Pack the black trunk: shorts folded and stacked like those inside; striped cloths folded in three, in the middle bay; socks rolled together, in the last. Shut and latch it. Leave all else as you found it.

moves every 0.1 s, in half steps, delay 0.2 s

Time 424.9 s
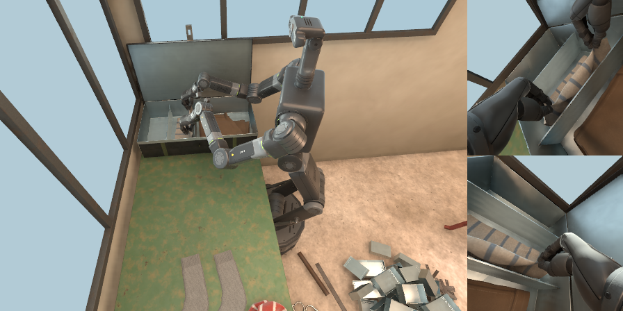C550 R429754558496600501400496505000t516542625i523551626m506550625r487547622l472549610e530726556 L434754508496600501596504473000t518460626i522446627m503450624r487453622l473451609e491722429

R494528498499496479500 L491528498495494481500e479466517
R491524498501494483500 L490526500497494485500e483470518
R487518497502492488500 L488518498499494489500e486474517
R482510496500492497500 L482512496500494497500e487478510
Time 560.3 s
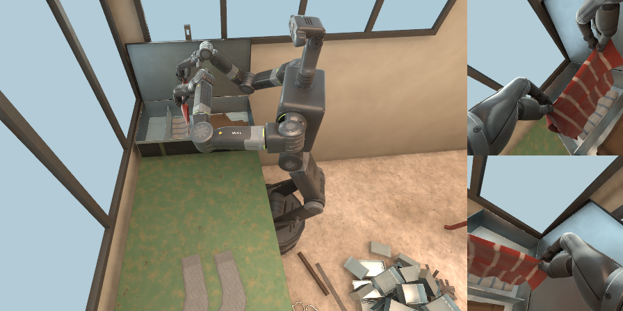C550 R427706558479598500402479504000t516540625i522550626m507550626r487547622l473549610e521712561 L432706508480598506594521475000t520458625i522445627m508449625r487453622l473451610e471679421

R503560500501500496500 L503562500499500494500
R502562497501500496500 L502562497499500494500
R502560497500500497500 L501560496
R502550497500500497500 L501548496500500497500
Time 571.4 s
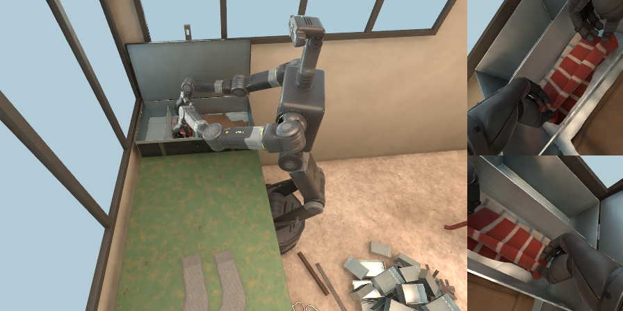C550 R421769557524597501403524496017t515531624i521563625m504564625r487563622l472564610e509706546 L426769508523597494594476477018t515469624i521437625m504436625r487437622l472438609e481698440

Lt500499500
Rt500501500
hold
hold
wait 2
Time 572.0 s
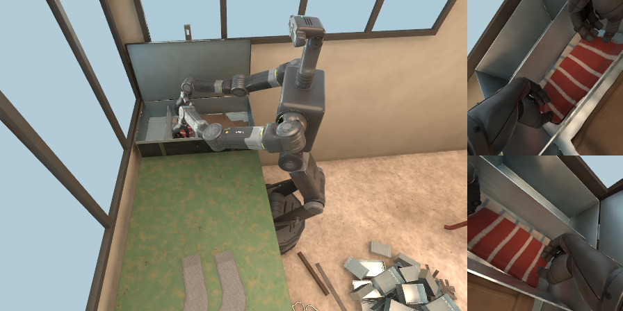C550 R421769557524597501403524496018t515531624i521563625m504563625r487563622l473565610e509706546 L426769508523597494594476477018t515469624i521437625m504437625r487437622l472434609e481698440

R503488500 L502488497
R503474500 L502474494
R503456502500500503500 L502456491500500503500
R503440502501502506500 L503440490501500506500
R502430504501502508500 L505430491502500507500
R503426502500504510500 L503428492503500510500
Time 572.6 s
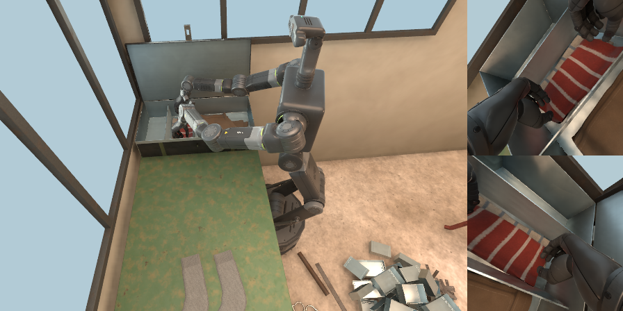C550 R420765558524597501403524496018t515531624i521563625m504563625r487563622l473565610e509707548 L426765508522597494595477477018t515469624i521437625m504437625r487437622l472434609e479697438

R502428501498504512500 L502428494504500511500
R503428500498504512500 L502430494504500511500
R504430495500504513500 L503430492503502512500e485470478
R507430491500506516500 L505432491503504512500e487468472
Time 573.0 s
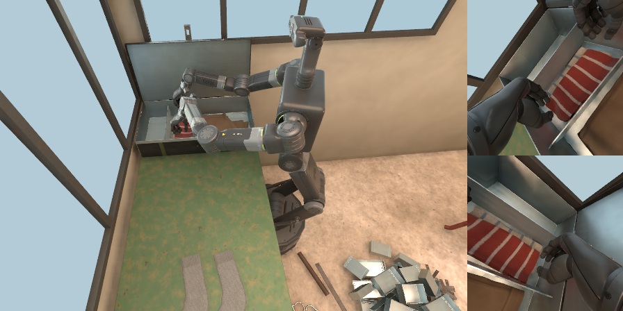C550 R420750559516599500401516499017t515531624i521563625m504563625r487563622l473565610e513709552 L426751507516599496596484477018t515469624i521437625m504437625r487437622l472434609e476693430

R511432486500506516500 L506432487504504514500
R515432481500506516500 L506432479504504514500
R516432477500508516500 L508432473503504515500
R518434474500508513500 L510434472503504515500
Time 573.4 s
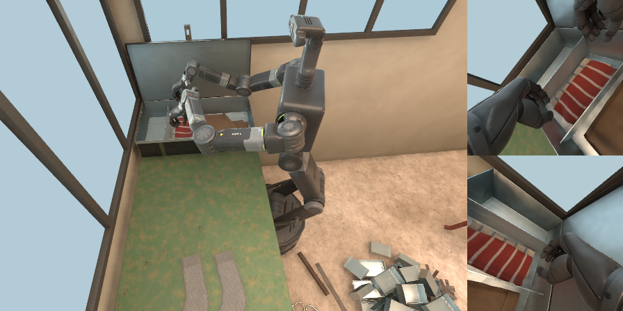C550 R421737557506600500400506502017t515531624i521563625m504563625r487563622l473565610e516711554 L426737506506600498597493475018t515469624i521437625m504437625r487437622l472434609e473687424

R517442475500506513500 L508444473503504512500
R515454478500504510500 L507456478503502510500
R510474485501502506500 L504472485503502505500
R503488492 L503486492
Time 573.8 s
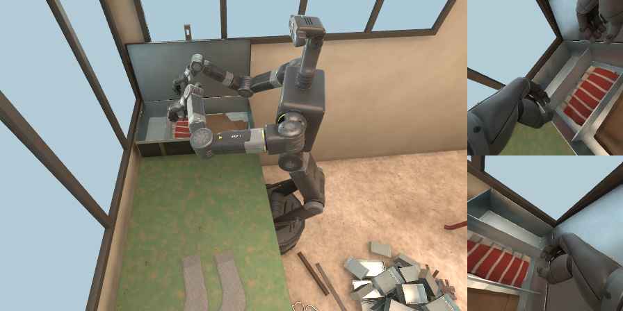C550 R424724553495600500400495507017t515531624i521563625m504563625r487563622l473565610e518714555 L427724501496600501596504472018t515469624i521437625m504437625r487437622l472434609e471683416

L502498497500500500500
L503500500
hold
R504496498
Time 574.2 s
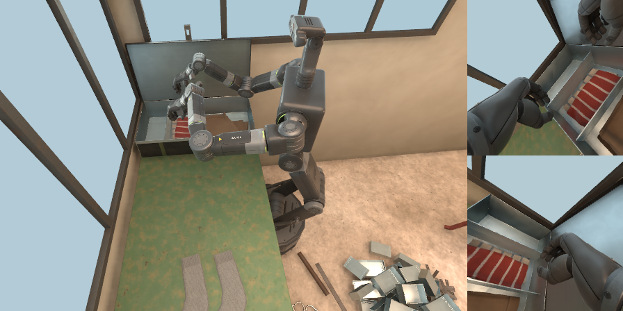C550 R424721551493600501401493508017t515531624i521563625m504563625r487563622l473565610e518714555 L427721499493600502596507471018t515469624i521437625m504437625r487437622l472434609e471682413

hold
B500500505
B501502517
B502503534
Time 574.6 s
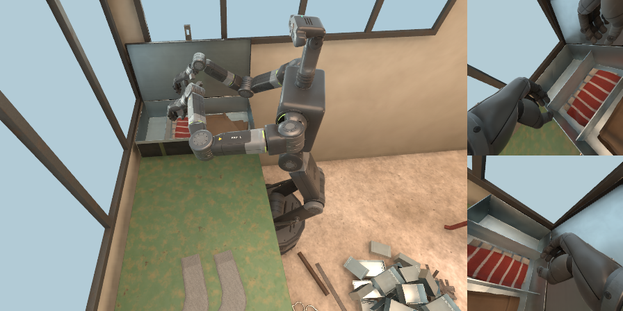C550 R425721551493600501401493508017t515531624i521563625m504563625r487563622l473565610e518714555 L428721499493600502596507472018t515469624i521437625m504437625r487437622l472434609e471682413

B502505550
B502506562
B502507570
B503507572
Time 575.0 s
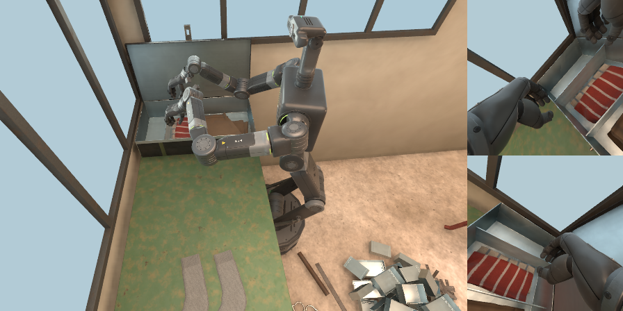C550 R417721538493600500400493500017t515531624i521563625m504563625r487563622l473565610e510714550 L424721486493600501598507480018t515469624i521437625m504437625r487437622l472434609e475682404

B503507568
B502506560
B502505550
B501503533
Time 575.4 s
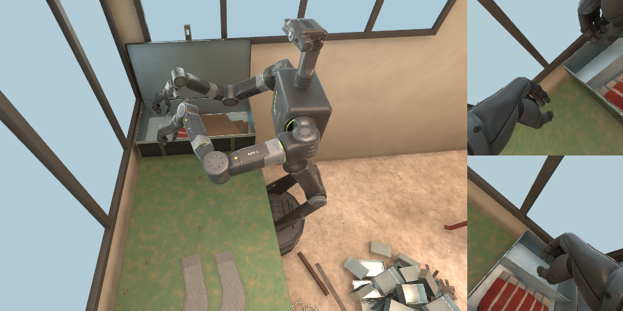C550 R404720504493600499402493480017t515531624i521563625m504563625r487563622l473565610e493714534 L422721455493600500600507500018t515469624i521437625m504437625r487437622l472434609e487682385

B501501515
hold
hold
hold
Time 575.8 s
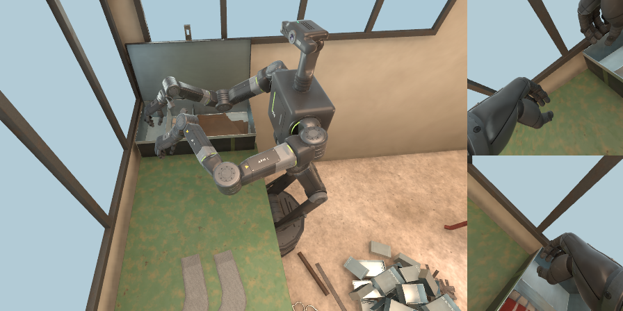C550 R400721485493600498405493470017t515531624i521563625m504563625r487563622l473565610e485714525 L423721438493600500599507510018t515469624i521437625m504437625r487437622l472434609e495682375

hold
hold
L511500480500502500500t500503500i500498500m500498500r500497500l500498500
L518502461500504500500t500508500i500492500m500492500r500492500l500492500
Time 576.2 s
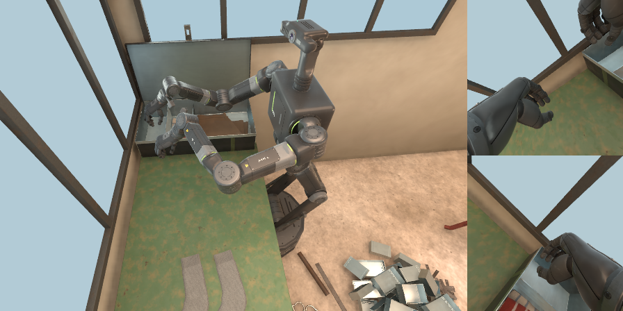C550 R400721486493600498405493470017t515531624i521563625m504563625r487563622l473565610e485714525 L422721439493600499599507510018t515469624i521437625m504437625r487437622l472434609e495682376

L527506437501506498500t500513500i500487500m500487500r501490500l500487500
L535508421501508498500t500516500i500484500m500484500r501488500l500485500
L540510412500510497500t500517500i500483500m500483500r500486500l500483500
L540510412500510497500t500512500r500486500e555502421
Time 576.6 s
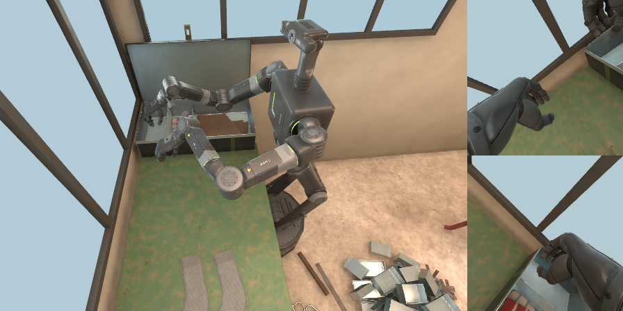C550 R400721486493600498405493470017t515531624i521563625m504563625r487563622l473565610e485714525 L425722432493600499599507507033t515477624i521429625m504429625r487429622l472426609e498683369

L539510413500510497500e557496425
L537512415501510498500e563496427
L537512415501510498500
L537508415500510497500
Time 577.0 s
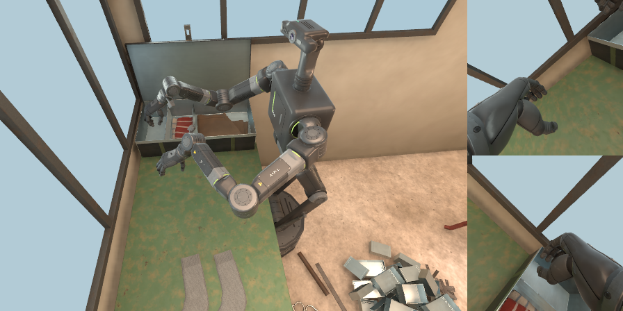C550 R400720486493600498405493470017t515531624i521563625m504563625r487563622l473565610e485714525 L433724414494600500600506500066t515493625i521412625m504412625r488413622l472409609e509684352

L539510413498510499500
L539510413500510497500
L539510413500510497500
L536508416501510498500
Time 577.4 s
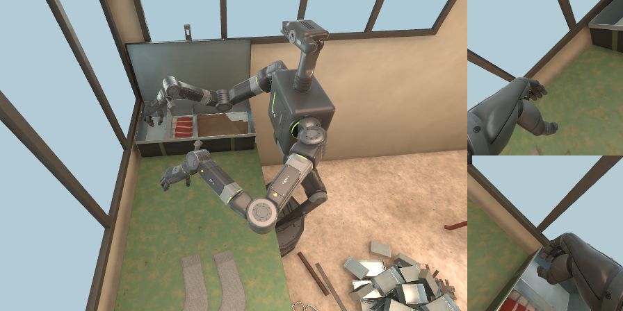C550 R400721486493600498405493470017t515531624i521563625m504563625r487563622l473565610e485714525 L440727396496600500600504493067t515494624i521412625m504412625r488412622l472409609e524683339

L537512415501508498500
L539510413500508497500e569480468
L539510413498510499500
L537510415498510499500
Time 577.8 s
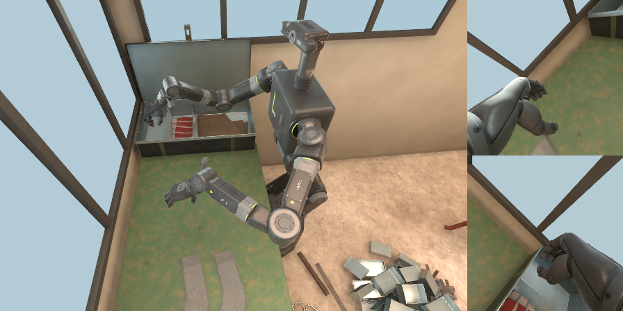C550 R400721486493600498405493470017t515531624i521563625m504563625r487563622l473565610e485714525 L448729379497600501599503486067t515494624i521412625m504412625r488412622l472409609e539682330

L537512415500510497500
L536508416501510498500
L536508416501510498500
L537510415498510499500
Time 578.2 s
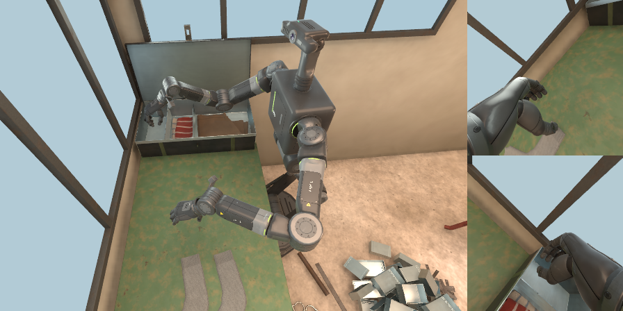C550 R400721486493600498405493470017t515531624i521563625m504563625r487563622l473565610e485714525 L455732360498600500598502479067t515494624i521412625m504412625r488412622l472409609e552678325

L536510416498510499500
L538510417498508499500
L531506432498508499500
L523504452
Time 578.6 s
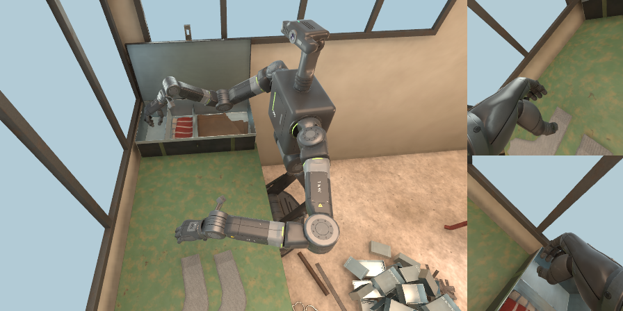C550 R400721486493600498405493470017t515531624i521563625m504563625r487563622l473565610e485714525 L463734342499600500596501472067t515494624i521412625m504412625r488412622l472409609e562676323

L511500476500504500500
hold
hold
hold
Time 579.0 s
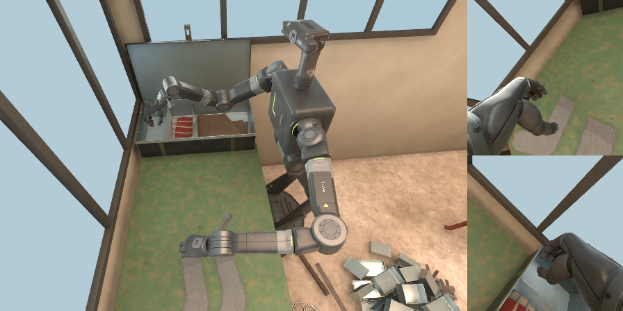C550 R400720486493600498405493470017t515531624i521563625m504563625r487563622l473565610e485714525 L467736331500600500595500469067t515494624i521412625m504412625r488412622l472409609e566675323

hold
hold
L502498507
hold
hold
